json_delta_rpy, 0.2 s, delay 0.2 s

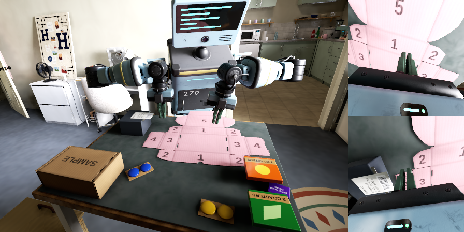R 388 -240 82, 0 0 -100, 28 96 0, 5. L 463 -13 65, -6 -19 -98, 29 93 -20, 4. Base. Camera 1116 -242 419, -90 7 -43, 10 99 -6

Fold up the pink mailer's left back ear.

{"right": {"grip": 0.00}, "left": {"grip": 0.00}}
